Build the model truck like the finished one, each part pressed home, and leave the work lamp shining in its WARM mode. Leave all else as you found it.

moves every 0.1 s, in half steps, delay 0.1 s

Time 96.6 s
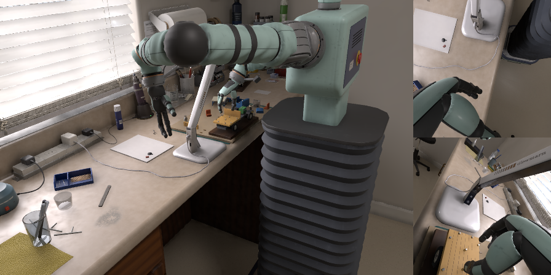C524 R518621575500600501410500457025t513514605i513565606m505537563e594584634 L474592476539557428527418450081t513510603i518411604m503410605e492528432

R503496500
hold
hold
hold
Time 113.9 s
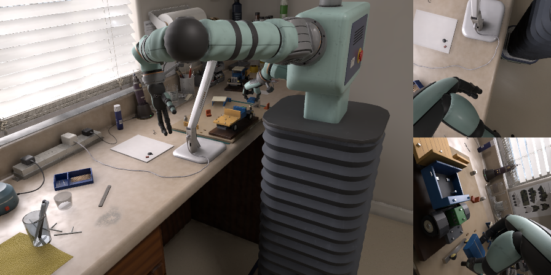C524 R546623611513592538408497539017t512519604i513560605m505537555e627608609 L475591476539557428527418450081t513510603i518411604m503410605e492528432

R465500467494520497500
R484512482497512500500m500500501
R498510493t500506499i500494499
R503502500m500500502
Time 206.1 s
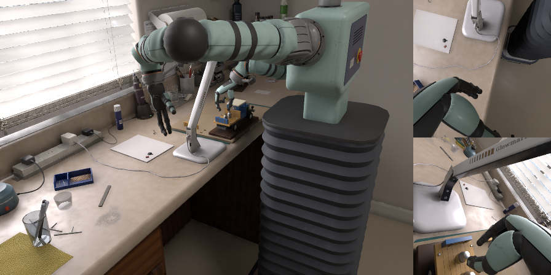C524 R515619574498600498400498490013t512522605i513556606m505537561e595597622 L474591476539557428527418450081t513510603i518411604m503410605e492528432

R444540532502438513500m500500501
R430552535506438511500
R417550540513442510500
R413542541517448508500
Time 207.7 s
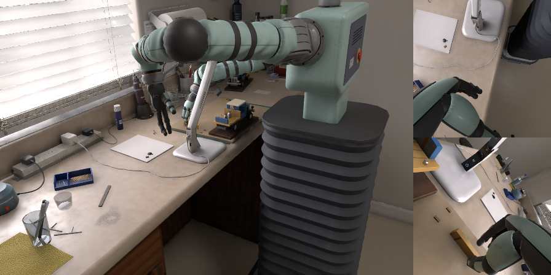C524 R479639591484598511442500419013t512522605i513556606m505537562e568580619 L474591476539557428527418450081t513510603i518411604m503410605e492527432

R504508501t501503500i500496500
R504502501t500506500i500494500
Ri500494500
Rt500505500i500494500
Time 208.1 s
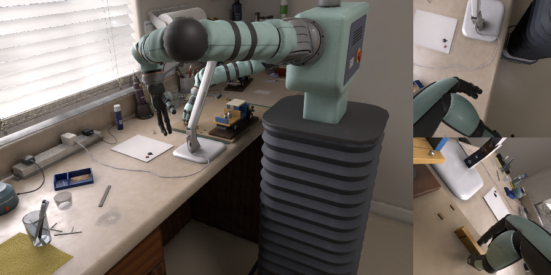C524 R480642591484598511441499419007t513525605i513552606m505537562e568582618 L474591476539557428527418450081t513510603i518411604m503410605e492527432

Rt500505500i501494500
Rt500505500i501494500
Rt500505500i501494499
Rt501504499i501494498
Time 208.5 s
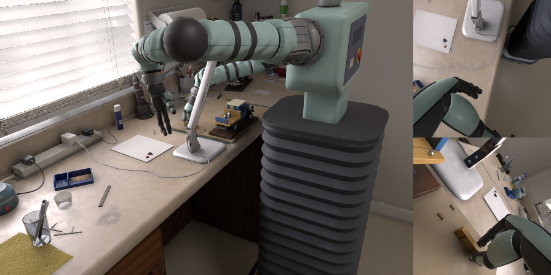C524 R480642591484598511441499419000t513529605i514547606m505537562e568582618 L474591476539557428527418450081t513510603i518411604m503410605e492527432

Rt501508497i501491496m500499498
Rt501510496i502490496m500500497
R503496500
R503488500500504500500t501511496i502489496m500500497
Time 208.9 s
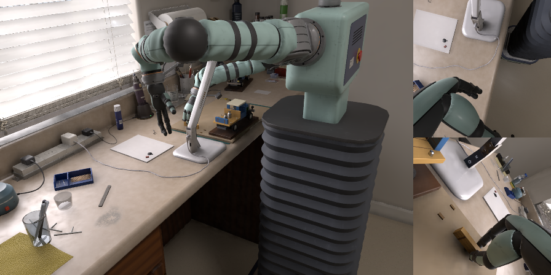C524 R480642591484598511441499419000t513530605i514546606m505537560e568582618 L474591476539557428527418450081t513510603i518411604m503410605e492527432

R506478500499512501500
R511478497497528503500
R518482493494544503500m500500497
R522482488493556504500e537524511
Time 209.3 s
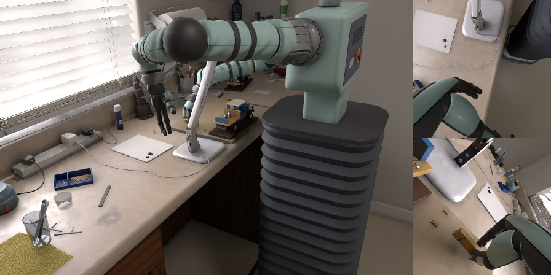C524 R481638590485598512426497433000t512530604i514546606m505537557e573582622 L474591476539557428527418450081t513510603i518411604m503410605e492527432

R525480485494564506500e542542493
R528476485494568506500t502510497m500500498
R532474487496568507500
R541472486497568506500
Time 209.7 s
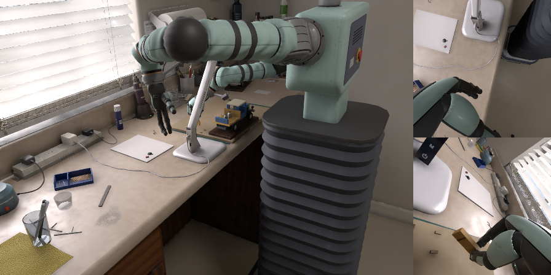C524 R486634588488598514405492471000t513530604i514546606m505537554e580589621 L474591476539557428527418450081t513510603i518411604m503410605e492527432

R548470485500568503500m500501499
R559468485501568499500
R568466484501568493500e514548416
R570468487500564489500e508538416
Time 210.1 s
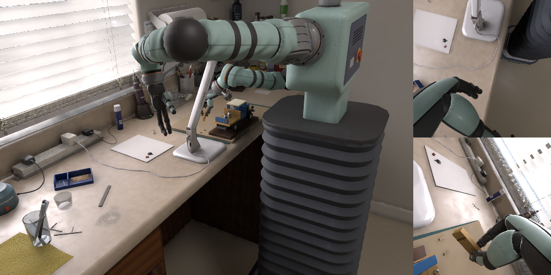C524 R498628584495598518403491522000t513530604i514546606m505538553e587602608 L474591476539557428527418450081t513510603i518411604m503410605e492527432

R568476490500554486500e508534411
R549490492500536489500e508524428
R530502495500522492500e506512453
R516504498
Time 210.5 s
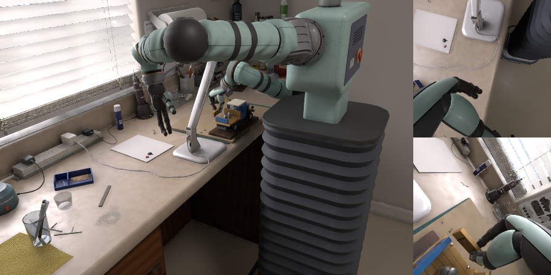C524 R511624582509598516417499555000t513530604i514546606m505538553e590610589 L474591476539557428527418450081t513510603i518411604m503410605e492527432

R506500500500502497500
R503498500
hold
R504498499501500501500
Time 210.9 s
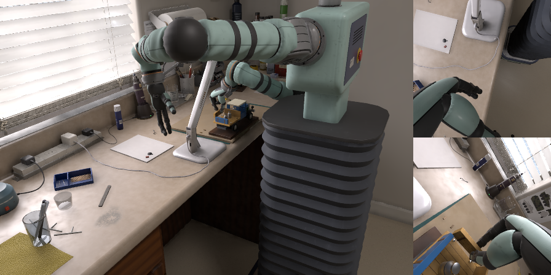C524 R511625582510598516417500556000t513530604i514546606m505538553e590610588 L474591476539557428527418450081t513510603i518411604m503410605e492527432

R506502497503508506500
R508504497504514507500
R507504498503510506500
R506506497t503511497
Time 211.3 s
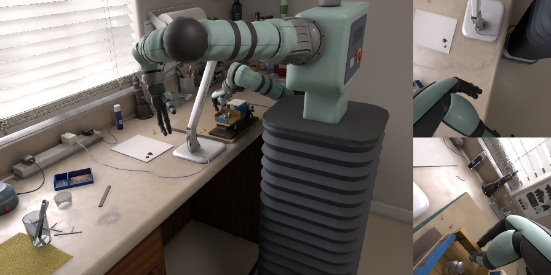C524 R512626582508598518421495561000t513530604i514546606m505538553e591611587 L474591476539557428527418450081t513510603i518411604m503410605e492527432

R504506499
R504506501
R503506503
R503508503
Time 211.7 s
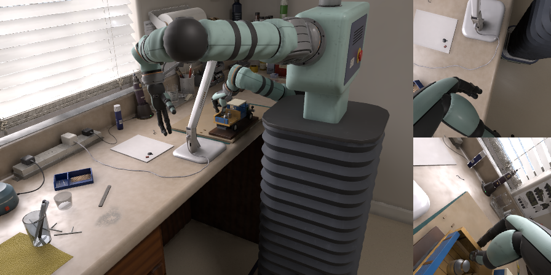C524 R512627581507598518422495562000t513530605i514546606m505538553e592611587 L474591476539557428527418450081t513510603i518411604m503410605e492527432

hold
hold
R503498503500496500500
R503492503500492500500
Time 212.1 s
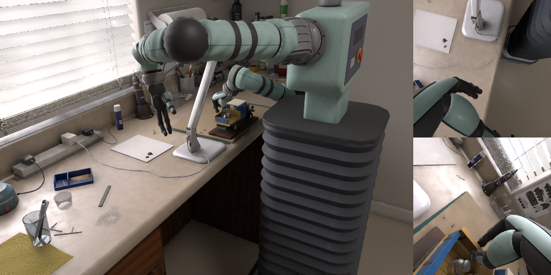C524 R512627581507598518421495561000t513530605i514546606m505538553e592611587 L474591476539557428527418450081t513510603i518411604m503410605e492527432

R499488504
R496484507
R499488504499500501500
hold
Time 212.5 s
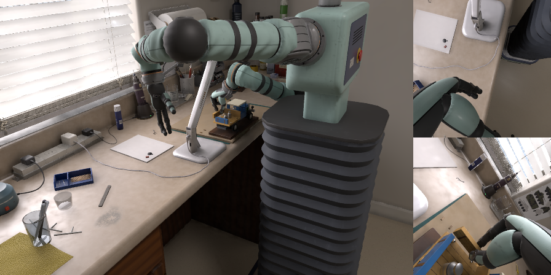C524 R511625582506598518419495559000t514530605i514546606m505538553e591611588 L474591476539557428527418450081t513510603i518411604m503410605e492527432

R503498500
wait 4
R503496503
hold
hold
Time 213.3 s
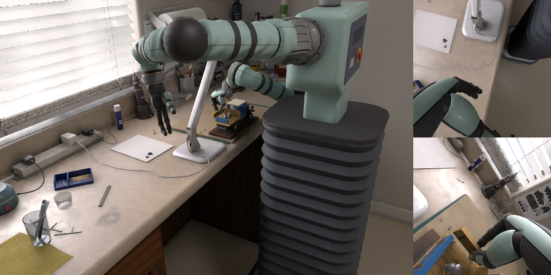C524 R511625582506598517420495559000t514530605i514546606m505538553e591611588 L474591476539557428527418450081t513510603i518411604m503410605e492527432

hold
R506502500501496499500
R508504497500494497500
R508504497499496499500
